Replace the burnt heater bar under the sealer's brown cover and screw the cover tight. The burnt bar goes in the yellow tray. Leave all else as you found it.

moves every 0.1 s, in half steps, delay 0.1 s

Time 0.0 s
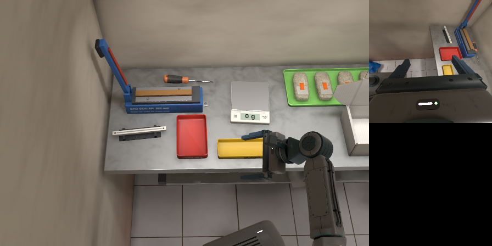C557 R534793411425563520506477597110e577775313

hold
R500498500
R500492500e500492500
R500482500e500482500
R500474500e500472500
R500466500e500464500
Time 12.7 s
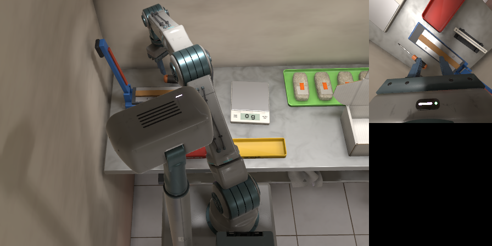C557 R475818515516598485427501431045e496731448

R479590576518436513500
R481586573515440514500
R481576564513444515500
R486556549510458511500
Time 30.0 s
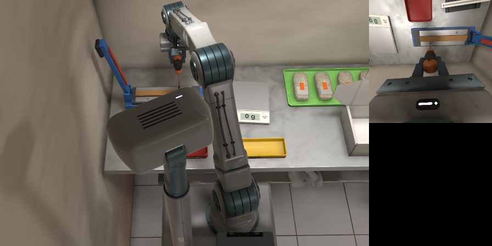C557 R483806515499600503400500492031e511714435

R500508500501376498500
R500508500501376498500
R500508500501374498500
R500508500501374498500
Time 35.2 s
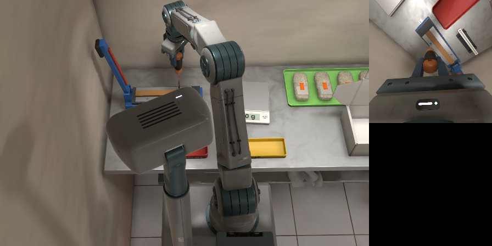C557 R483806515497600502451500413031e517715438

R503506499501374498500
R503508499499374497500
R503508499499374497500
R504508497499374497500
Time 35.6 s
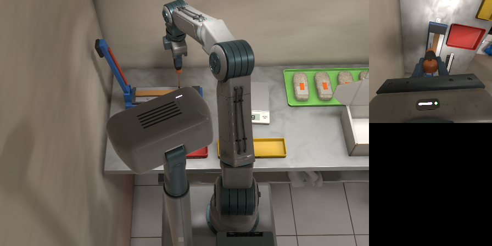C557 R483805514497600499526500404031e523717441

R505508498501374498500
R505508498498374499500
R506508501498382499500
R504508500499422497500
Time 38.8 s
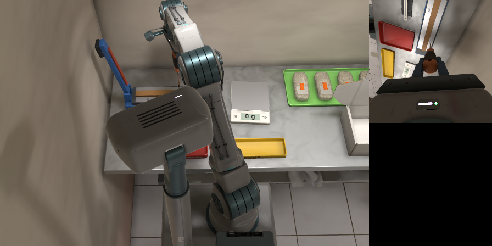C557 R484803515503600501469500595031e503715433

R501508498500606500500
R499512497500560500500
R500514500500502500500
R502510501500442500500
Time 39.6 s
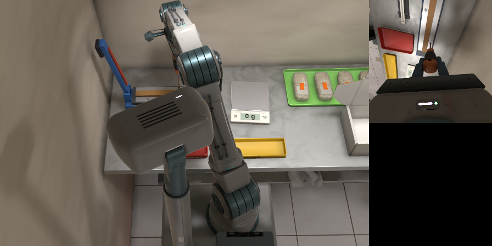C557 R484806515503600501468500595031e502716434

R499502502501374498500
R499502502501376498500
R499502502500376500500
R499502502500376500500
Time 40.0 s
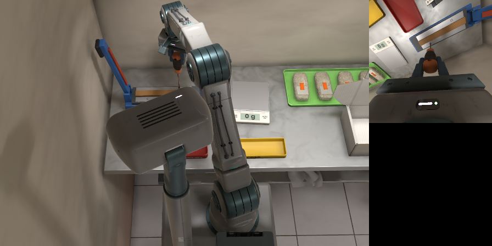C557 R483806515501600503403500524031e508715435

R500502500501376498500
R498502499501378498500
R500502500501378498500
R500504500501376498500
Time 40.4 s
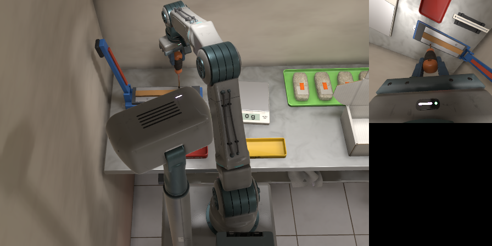C557 R483805515498600503419500441031e515715437

R501504498501376498500
R501504498501376498500
R503504499499376497500
R503504499499376497500
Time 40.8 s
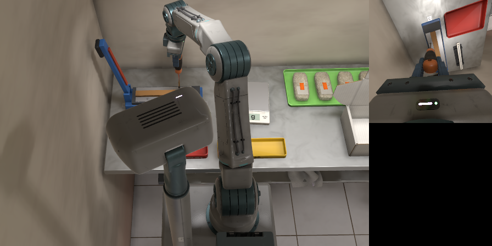C557 R483805514496600501495500400031e521716439

R503504499499376497500
R504504497501376498500
R505504498499376497500
R504504500499376497500
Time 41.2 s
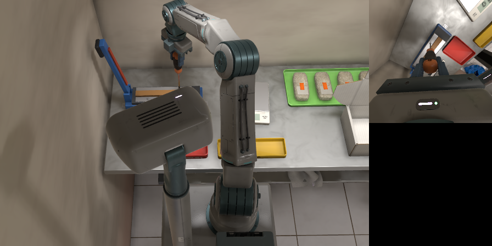C557 R483805514497600498574501433031e526718443

R504502500499392497500
R504488500501474498500
R503474499500564500500
R500472500501614498500
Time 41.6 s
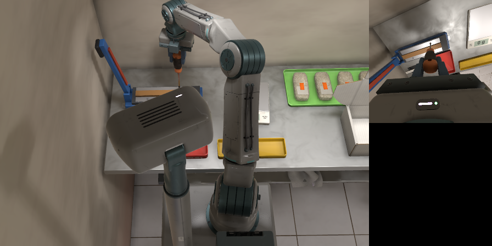C557 R483804514498600497595501470031e530720445

R496486500500624500500
R498498504500624500500
R501500503499624502500
R499498502500622500500
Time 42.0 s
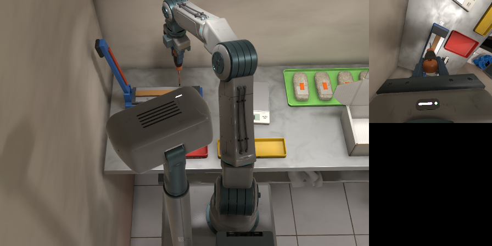C557 R483801514497600499548500412031e525717441

R500498500500622500500
R499498502500624500500
R501500503501624503500
R502500501499624502500
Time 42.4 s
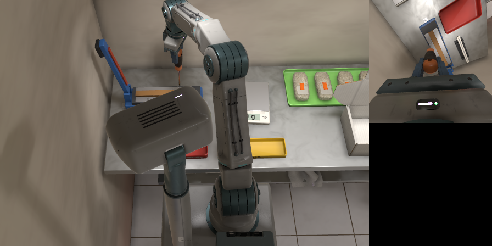C557 R483801515497600502453500412031e519715437

R502498501500624500500
R502498501500624500500
R502500501500622500500
R503500499499622502500
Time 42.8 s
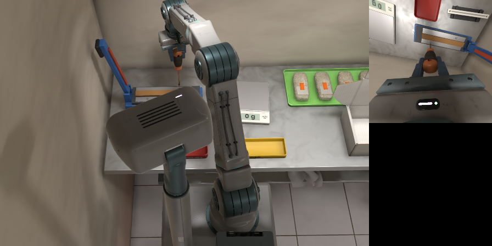C557 R483801515500600503402500480031e513714435

R501500498499624502500
R501498498500624500500
R501498498500624500500
R501500498500624500500
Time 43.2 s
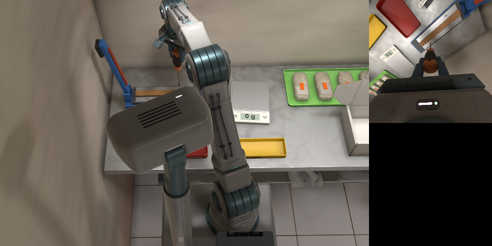C557 R484801515502600502416500554031e508714434

R501500498502624501500
R501500498502624501500
R501498498499614502500
R501500498499574502500
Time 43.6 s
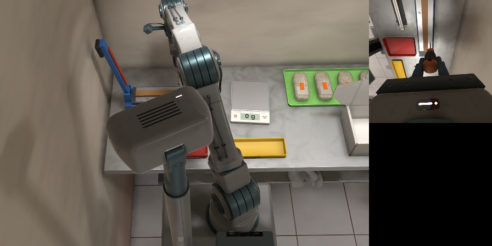C557 R484801515503600500499500600031e502715432

R502500501500530500500
hold
hold
hold
R501506498
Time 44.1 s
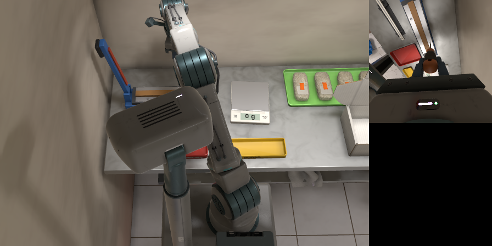C557 R484801515503600499522500598031e500716433

R503514499
R502520501
R500520500498492499500
R500514500500452500500
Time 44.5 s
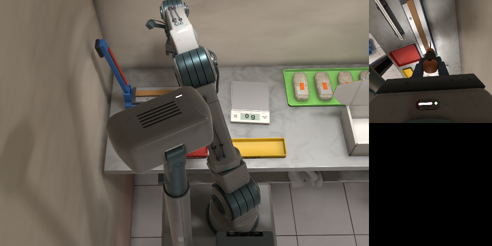C557 R484805515503600499521500598031e500716433

R501506503500408500500
R503502504501382498500
R501502503501376498500
R501502503501376498500
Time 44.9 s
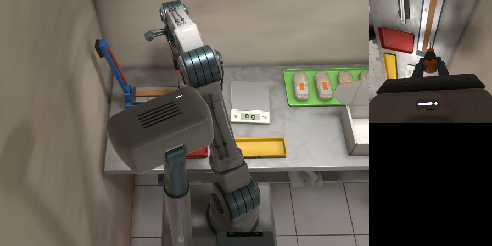C557 R484805515503600501457500590031e503716434

R501502503501376498500
R501502503501376498500
R501502503501378498500
R501502503501378498500
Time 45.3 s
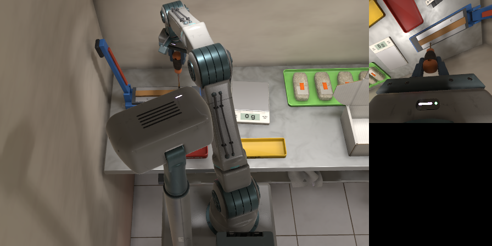C557 R484805515501600503406500535031e509715435

R502502501501376498500
R500502500501376498500
R500502500502376496500
R500502500502376496500
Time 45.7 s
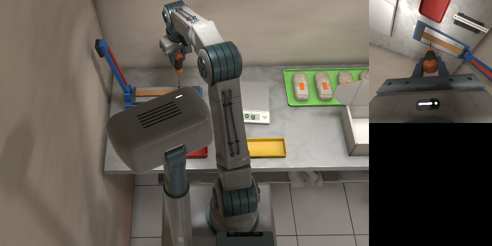C557 R483805515497600503419499441031e515715437

R503502499501376498500
R504502500501376498500
R503502499501378498500
R503502499502378496500
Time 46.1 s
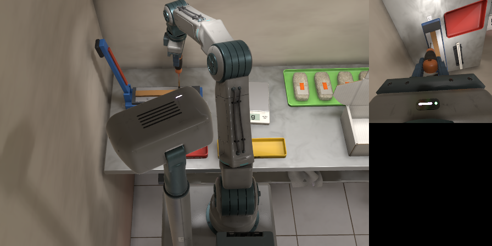C557 R483805515496600500495500400031e522716440

R503502499502376496500
R505502498501376498500
R507504499501376498500
R507504499501376498500
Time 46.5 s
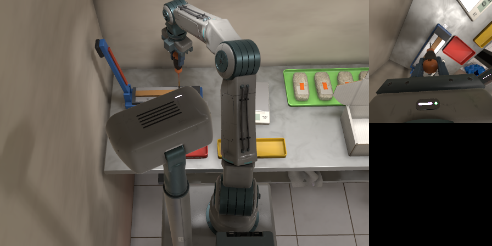C557 R483805514496600497574501432031e527719443

R504500500502392496500
R504486502500472496500
R502474501499558497500
R500480500501606498500
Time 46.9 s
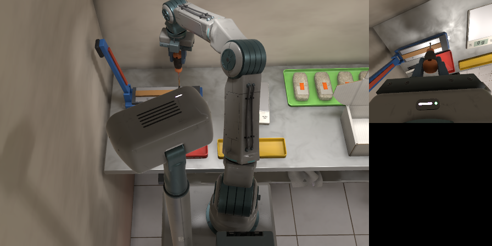C557 R484804515498600497596500471031e531721445

R498498499502614501500
R499506502500616500500
R499502502500616500500
R499498502500614500500
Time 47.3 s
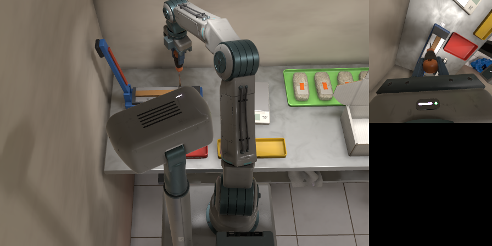C557 R484803515497600499545500410031e526717441

R499498502500614500500
R501500503500616500500
R501498503500616500500
R502498501502614501500
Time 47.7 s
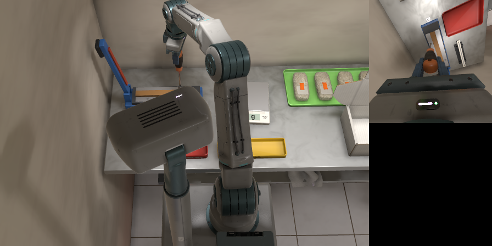C557 R483803515498600501465500406031e520715439

R502498501501614503500
R502500501499616502500
R502500501499616502500
R502500501500614500500
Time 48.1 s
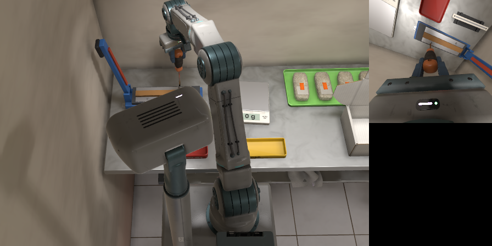C557 R484803515498600503412500453031e515714436

R503498499500614500500
R501498498500616500500
R501500498500616500500
R501500498499616502500
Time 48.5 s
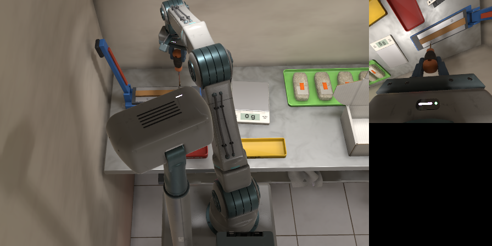C557 R484803515502600503409501542031e509714434

R501498498501614503500
R503498499500614500500
R501500498500614500500
R499504497500616500500
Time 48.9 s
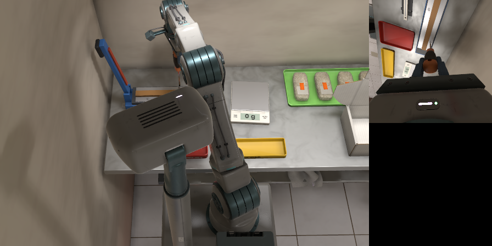C557 R484803515503600501469501595031e504715433

R499508497500606500500
R501512498500560500500
R502514501500504500500
R502510501500446500500
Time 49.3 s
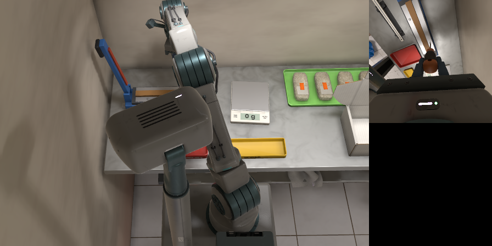C557 R484805515504600499525500597031e499716433

R501504503500408500500
R503500504501390498500
R501500503501386498500
R501500503501386498500
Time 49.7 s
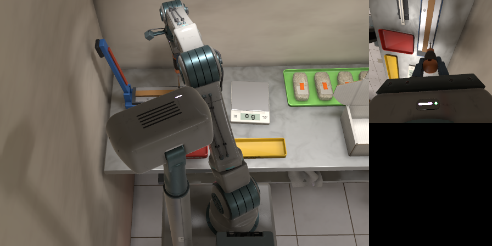C557 R484805515503600501462501592031e503716434

R501500503501386498500
R502500501501386498500
R502500501501386498500
R502500501501386498500
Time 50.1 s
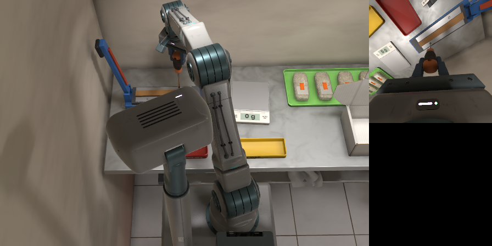C557 R484805515501600503407500536031e508715435

R500500500501386498500
R500500500502386496500
R500500500502386496500
R500502500501386498500
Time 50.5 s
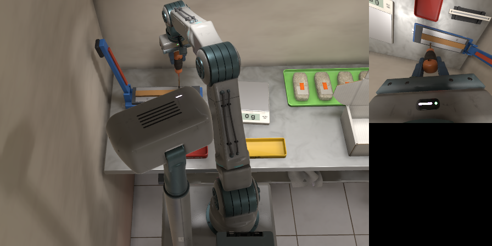C557 R483805515498600503406499466031e514714436

R502502501501388498500e532506516
R503502499502386496500
R503502499502394496500
R502502501501432498500
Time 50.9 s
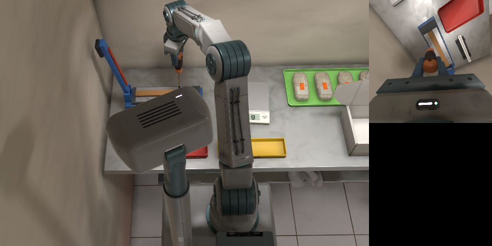C557 R483805515496600501469500405031e521715439

R502502501501472498500
hold
R502502501502500496500
R502502501
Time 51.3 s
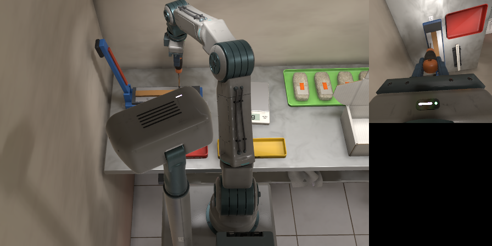C557 R483805515496600500490500400031e523716440

R502498501501502498500
R502482501501508498500
R500462500501518498500
R493454497501544498500
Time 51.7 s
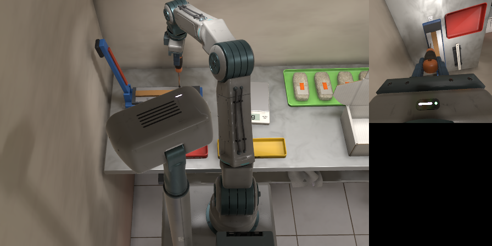C557 R483803515496600501486500401031e523716440

R482458491500572500500
R472464489498594499500
R465466485498604499500
R459474483500608500500
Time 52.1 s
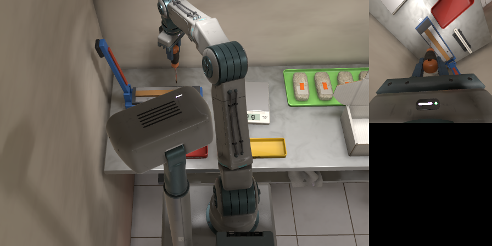C557 R479795513498600502438500422031e518713436

R456482481500610500500
R452490479499610502500
R452498479499608502500
R452506479499608502500
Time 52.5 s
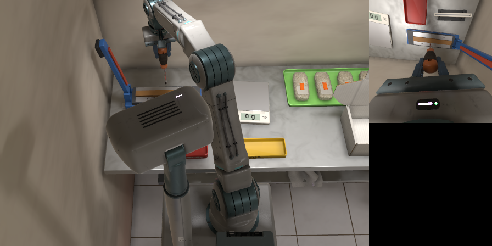C557 R471792510500600502402500479031e510712432

R454512480499610502500
R456520481499610502500
R459526483499606502500
R468528487499596502500
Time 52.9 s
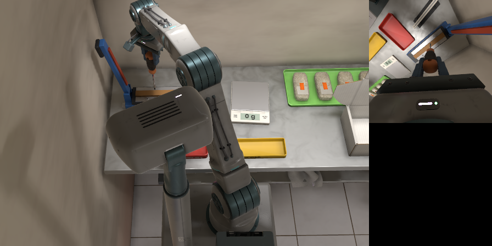C557 R461795505501600502421500561031e502713430

R477528491499582502500
R487522494500558500500
R495516496500536500500
R498508499500520500500
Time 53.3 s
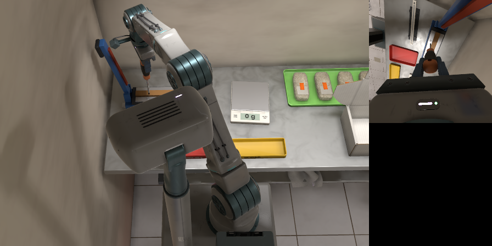C557 R456800504502600501461500592031e496715429

R500504500500510500500
hold
hold
hold
R500498500
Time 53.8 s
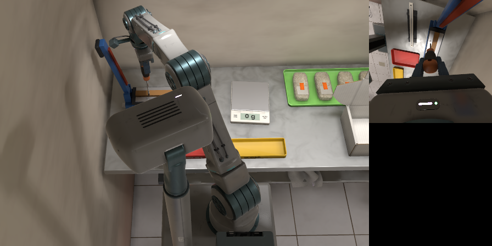C557 R456801503502600501468500595031e495715429

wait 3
R498504499501500503500
R495510496
R497514496
R498516499499500502500
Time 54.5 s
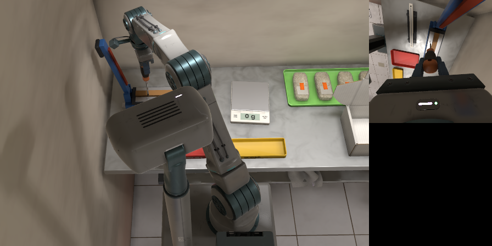C557 R456802503501600501468499595031e496715429

R500520500
R500520500500494500500
R499512502503454499500
R499504502504412500500
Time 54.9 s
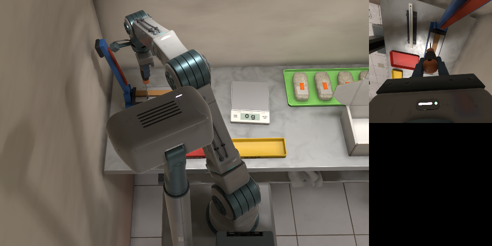C557 R455806503500600501466499594031e495716430

R501504503504388500500
R499504502504382500500
R499504502504382500500
R499504502503382499500
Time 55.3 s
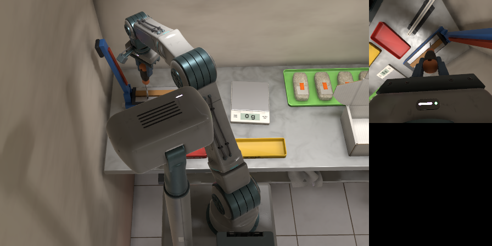C557 R455806503499600503419497558031e499715431

R499504502503382499500
R499504502505380498500
R500502500505382498500
R500502500505382498500
